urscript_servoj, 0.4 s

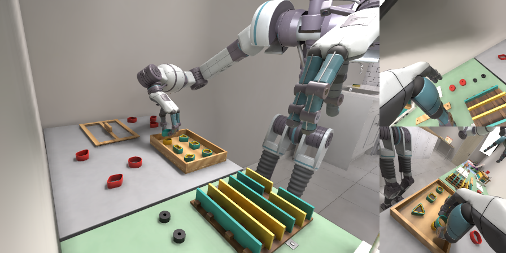R joints 24 53 -18 107 90 -86 -71, 499 -318 78, 0 0 -100, -11 99 0, 30, tips 22 32 153, 34 82 155, 9 83 154. L joints 58 61 -36 128 52 -90 50, 598 279 333, 0 0 -100, -100 0 0, 119, tips 22 14 152, 30 -130 154, 6 -130 154. Torso joints 547. Base. Camera 991 403 416, -61 -71 -34, -78 63 7
servoj([0.4248, 0.9223, -0.3112, 1.8673, 1.5660, -1.4970, -1.2335]) # right
rq_move(192) # right
set_thumb([0.022, 0.032, 0.153]) # right
set_index([0.034, 0.082, 0.155]) # right
set_middle([0.009, 0.083, 0.154]) # right
servoj([1.0071, 1.0592, -0.6202, 2.2348, 0.9127, -1.5746, 0.8656]) # left
rq_move(0) # left
set_thumb([0.022, 0.014, 0.152]) # left
set_index([0.030, -0.130, 0.154]) # left
set_middle([0.006, -0.130, 0.154]) # left
set_torso([0.547])
set_base([0.000, 0.000, 0.0000])

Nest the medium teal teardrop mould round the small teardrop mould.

servoj([0.4252, 0.9198, -0.3173, 1.8634, 1.5630, -1.5004, -1.2427]) # right
rq_move(224) # right
set_thumb([0.022, 0.041, 0.151]) # right
set_index([0.033, 0.078, 0.154]) # right
set_middle([0.009, 0.079, 0.153]) # right
servoj([1.0066, 1.0596, -0.6199, 2.2345, 0.9131, -1.5736, 0.8655]) # left
